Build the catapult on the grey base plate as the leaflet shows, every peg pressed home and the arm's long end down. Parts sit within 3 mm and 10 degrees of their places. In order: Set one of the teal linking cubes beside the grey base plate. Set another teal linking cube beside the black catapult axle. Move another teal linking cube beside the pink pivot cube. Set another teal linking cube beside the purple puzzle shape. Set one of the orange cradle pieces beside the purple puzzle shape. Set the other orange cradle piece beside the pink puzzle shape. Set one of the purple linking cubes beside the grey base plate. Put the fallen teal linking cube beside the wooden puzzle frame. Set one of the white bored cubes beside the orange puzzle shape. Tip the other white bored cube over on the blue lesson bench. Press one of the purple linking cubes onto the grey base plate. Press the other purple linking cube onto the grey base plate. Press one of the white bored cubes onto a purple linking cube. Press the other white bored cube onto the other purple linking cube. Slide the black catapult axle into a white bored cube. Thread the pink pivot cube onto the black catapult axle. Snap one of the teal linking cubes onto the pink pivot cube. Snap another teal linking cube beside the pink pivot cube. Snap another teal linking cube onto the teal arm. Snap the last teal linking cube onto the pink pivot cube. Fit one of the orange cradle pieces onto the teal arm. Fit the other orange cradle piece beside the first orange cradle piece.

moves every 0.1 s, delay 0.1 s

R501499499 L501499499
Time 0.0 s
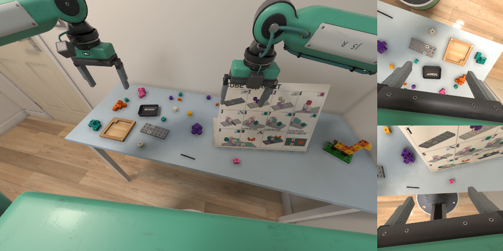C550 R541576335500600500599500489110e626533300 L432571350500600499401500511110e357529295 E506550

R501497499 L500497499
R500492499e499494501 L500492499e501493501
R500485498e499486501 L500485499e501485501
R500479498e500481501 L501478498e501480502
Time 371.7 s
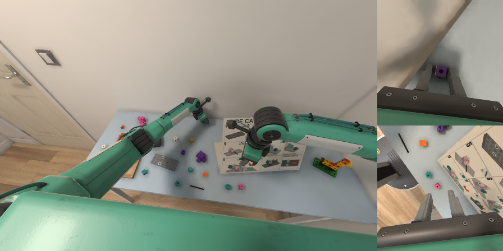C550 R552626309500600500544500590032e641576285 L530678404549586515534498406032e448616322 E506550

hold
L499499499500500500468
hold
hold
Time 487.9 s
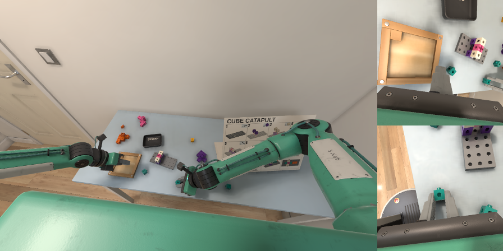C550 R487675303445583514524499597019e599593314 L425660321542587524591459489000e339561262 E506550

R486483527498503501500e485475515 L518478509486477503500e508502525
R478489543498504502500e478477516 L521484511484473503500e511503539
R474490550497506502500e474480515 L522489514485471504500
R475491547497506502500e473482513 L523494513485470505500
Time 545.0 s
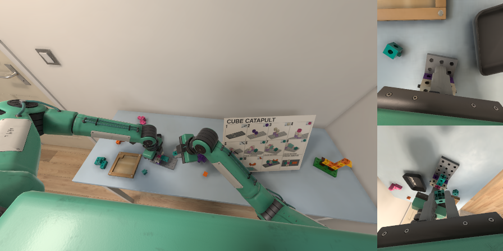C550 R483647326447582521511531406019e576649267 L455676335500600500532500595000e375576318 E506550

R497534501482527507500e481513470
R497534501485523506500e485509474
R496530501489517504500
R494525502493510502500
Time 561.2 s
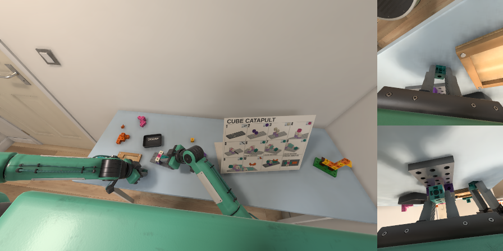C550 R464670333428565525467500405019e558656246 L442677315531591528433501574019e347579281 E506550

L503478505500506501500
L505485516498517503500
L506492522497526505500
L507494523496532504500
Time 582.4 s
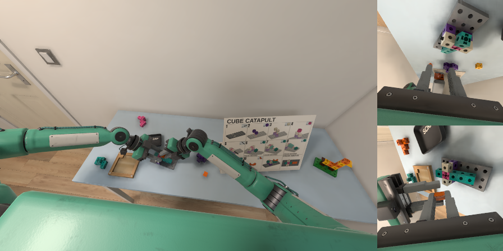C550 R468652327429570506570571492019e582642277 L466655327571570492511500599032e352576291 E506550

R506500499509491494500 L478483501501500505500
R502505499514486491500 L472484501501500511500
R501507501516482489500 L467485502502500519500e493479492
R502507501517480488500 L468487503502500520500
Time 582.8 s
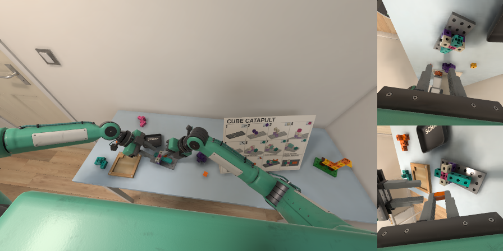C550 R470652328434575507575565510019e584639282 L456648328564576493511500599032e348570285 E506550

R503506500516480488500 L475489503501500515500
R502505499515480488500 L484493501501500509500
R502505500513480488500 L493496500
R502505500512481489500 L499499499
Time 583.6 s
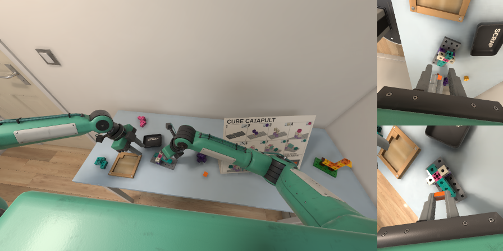C550 R471658329458591508564523573019e582625299 L444644329545589495511500599032e346565282 E506550

R502504500507483491500
R501505499506484492500
R500506500505486493500
R499510501503490495500
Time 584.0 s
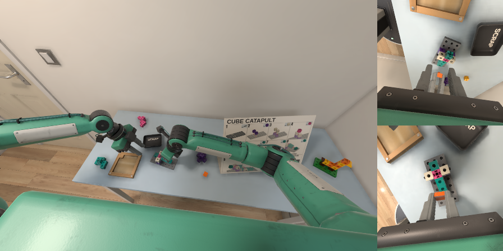C550 R472659329468594509547508588019e579619305 L444644329545589495511500599032e346565282 E506550

R497514501e493498504
R497513501500499499500e495501501
R499506500
hold
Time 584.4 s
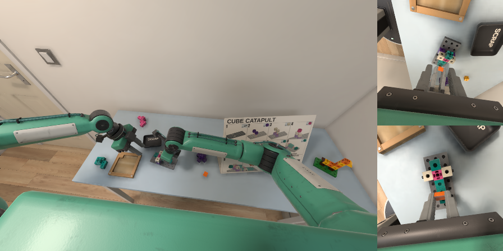C550 R471665330473596508537502593019e576618306 L444644329545589495511500599032e346565282 E506550

hold
hold
R501500501501501499500
R501502502
R500503501501501499500
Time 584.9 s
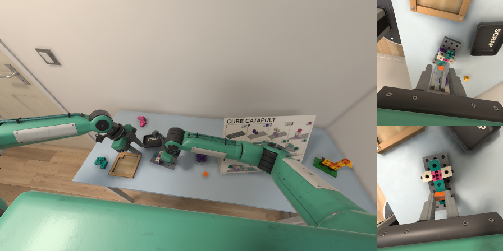C550 R471666331474596509537501593019e576618306 L444644329545589495511500599032e346565282 E506550

R500502499
R500501499
hold
hold
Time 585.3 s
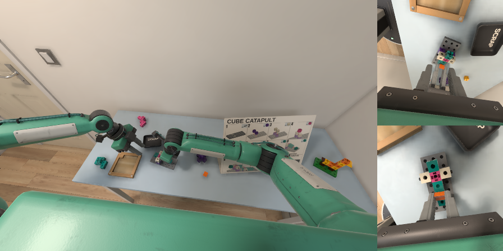C550 R470667331475596510538500593019e575618306 L444644329545589495511500599032e346565282 E506550

hold
R501499499500500500506
R500500499
hold
R500501499
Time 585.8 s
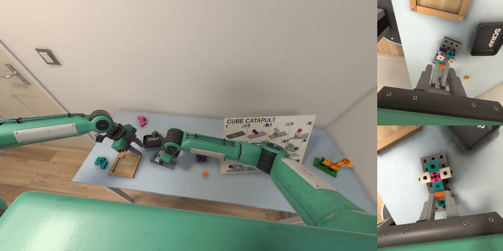C550 R470667331475596510538500593019e575618306 L444644329545589495511500599032e346565282 E506550

R501501499
R502501499
hold
R500501499
hold
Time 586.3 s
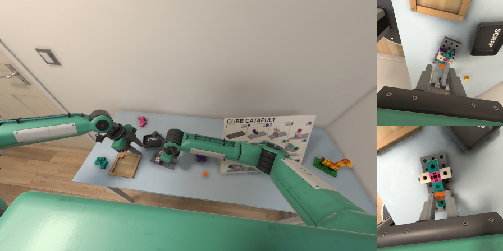C550 R470668331475596510538501593020e575619306 L444644329545589495511500599032e346565282 E506550

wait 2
R500501499500500500504
R500502499
R500503499
R500503499
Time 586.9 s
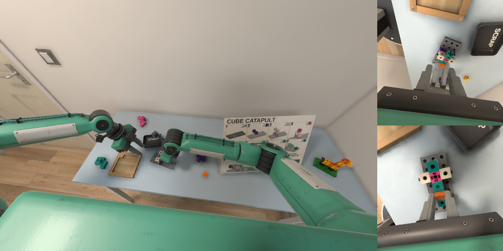C550 R470668331475596510538500593019e575619306 L444644329545589495511500599032e346565282 E506550

R500503499
R500504499
hold
hold
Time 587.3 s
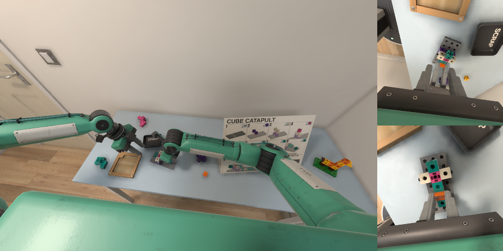C550 R470668331474596510538500593019e574619306 L444644329545589495511500599032e346565282 E506550

R501501499
R501500499
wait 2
R501501499500499499490
R501502499501498499500
R500503499501498499500
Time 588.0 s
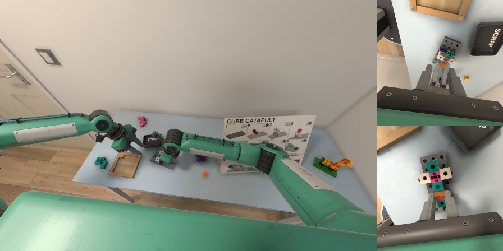C550 R470668331475596510537500593019e575619306 L444644329545589495511500599032e346565282 E506550

R500504499500498499500
R500505499
R500506499500499499500
R500506499
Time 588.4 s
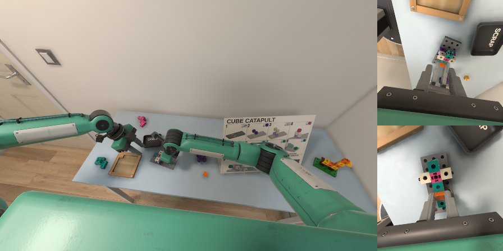C550 R470669332475596510535499594019e574619307 L444644329545589495511500599032e346565282 E506550

hold
R500504499
R501503499
R501502499
R501500498
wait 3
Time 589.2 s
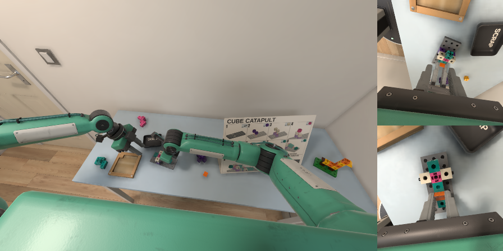C550 R470668331475596510535499594019e574618306 L444644329545589495511500599032e346565282 E506550

R501502499
R501503499500499500500
R500504499
R500506499
R500507499
R499508499
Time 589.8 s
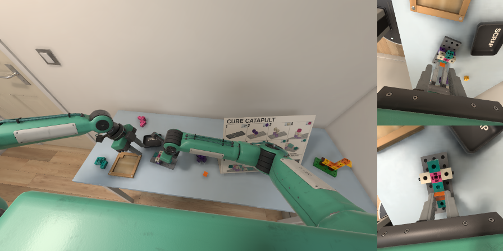C550 R469669332475596510534499594019e574619307 L444644329545589495511500599032e346565282 E506550

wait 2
R500506499
R501504499
R502502499
R502500498
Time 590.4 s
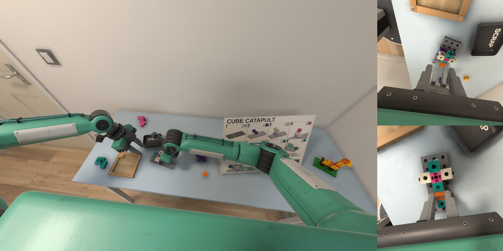C550 R470669331475596510534499594019e574619307 L444644329545589495511500599032e346565282 E506550

hold
hold
R501499499500500500513
R500497499
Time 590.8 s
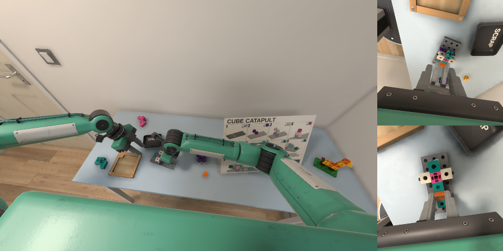C550 R470669331475596510534499594021e575619306 L444644329545589495511500599032e346565282 E506550

R502487499
R507476497501499499500
R516471493505492495500
R523472489510484491500
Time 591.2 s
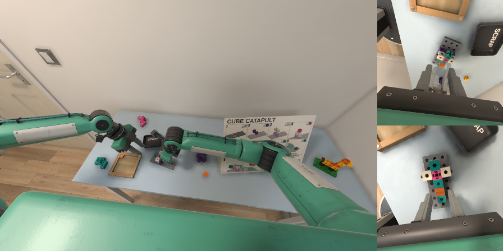C550 R472662330476596511532497595032e576617307 L444644329545589495511500599032e346565282 E506550

R530480486513478486500
R534490484514474483500e513470515
R536497484513473481500
R537502483512473479500
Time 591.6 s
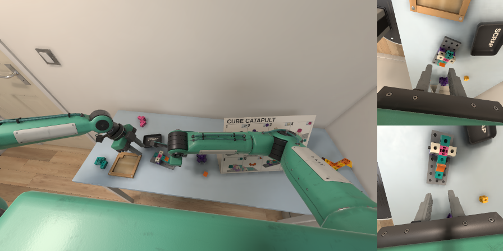C550 R485655325491597524496476597032e582606313 L444644329545589495511500599032e346565282 E506550

R537506483511473477500
R537508483509473476500
R537511483507474476500
R537515483506475475500
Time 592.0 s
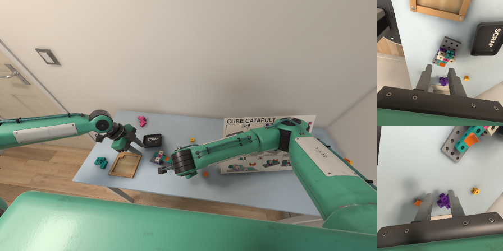C550 R499657319508593537454470584032e584595318 L444644329545589495511500599032e346565282 E506550

R535519484505476474500
R533522484503478475500
R526522487502483480500
R518520491501488486500
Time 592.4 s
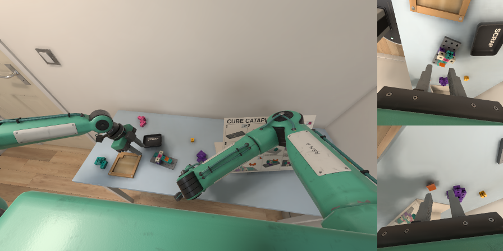C550 R514665312526583550419490558032e580590321 L444644329545589495511500599032e346565282 E506550

R509512495500494493500
hold
hold
R501499499
hold
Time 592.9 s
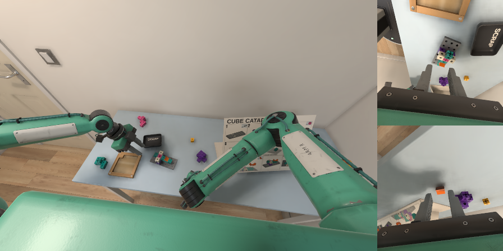C550 R518670310530579554413500549032e577591321 L444644329545589495511500599032e346565282 E506550

hold
R503506504501500499500
R506512509502501499500
R507513510
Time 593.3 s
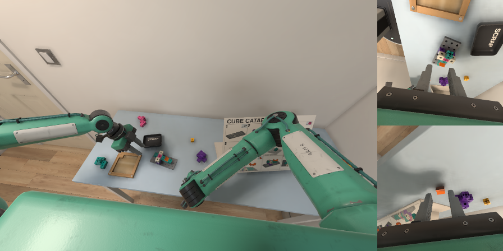C550 R519671310530579554413500549032e577591321 L444644329545589495511500599032e346565282 E506550

R506510507501500500500e502497501
R504506504e500497501
hold
hold
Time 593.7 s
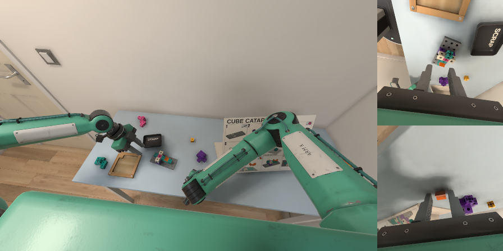C550 R521676314532577555413500549032e577592321 L444644329545589495511500599032e346565282 E506550

hold
R501499499500500500468
hold
hold
hold
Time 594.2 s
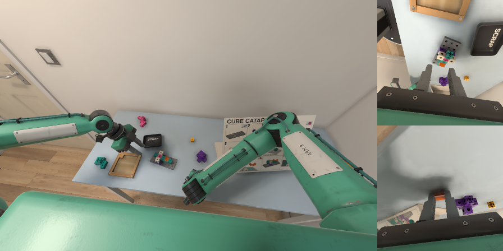C550 R521676314532577555413501549019e578592321 L444644329545589495511500599032e346565282 E506550

R500493499
R500483499
R494479501497495499500
R482484506491486497500
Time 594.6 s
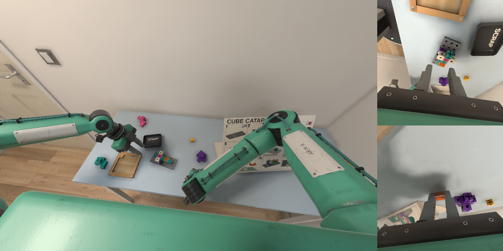C550 R521674314532577555413500549019e578590321 L444644329545589495511500599032e346565282 E506550

R473491509487478495500
R472494509485473495500
R474495508484471496500
R476496506485470497500
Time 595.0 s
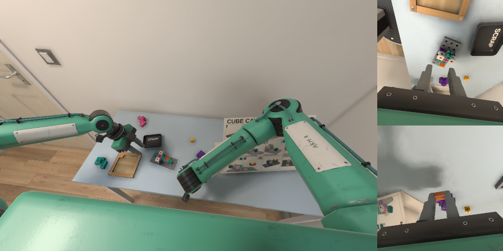C550 R511668318522585548403513521019e574579325 L444644329545589495511500599032e346565282 E506550

R477496505487468498500
R478495506489467499500
R478495506490467500500
R478496505491467501500
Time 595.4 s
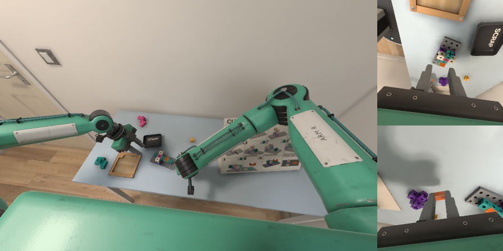C550 R500667321506593536406517471019e573568327 L444644329545589495511500599032e346565282 E506550

R478495505492467502500
R477494506494467503500
R476494507495467504500
R475494507497468505500
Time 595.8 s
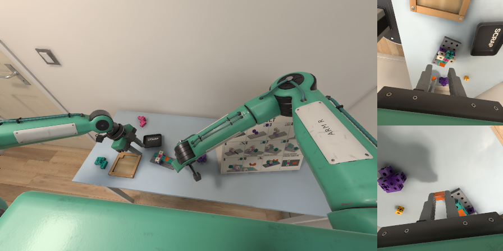C550 R490665324489597523431509428019e572560327 L444644329545589495511500599032e346565282 E506550

R475494507498473505500
R476496507499478505500
R481502506500485503500
R489510503
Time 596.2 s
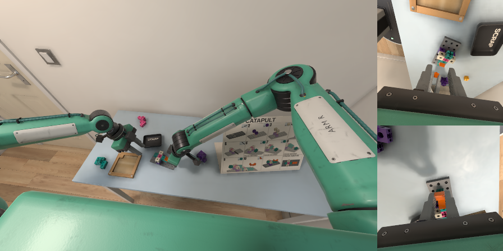C550 R480663327477597512463502407019e568556327 L444644329545589495511500599032e346565282 E506550

R496512501501499500500
hold
R501501499
hold
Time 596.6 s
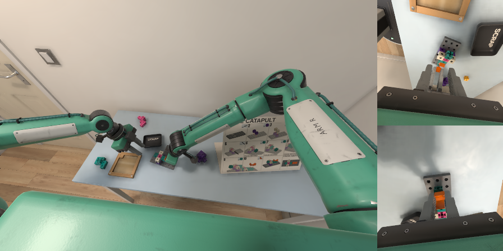C550 R476667329474596510471502404019e565559328 L444644329545589495511500599032e346565282 E506550

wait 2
R500500500
R500501501
R500501501
R501501501
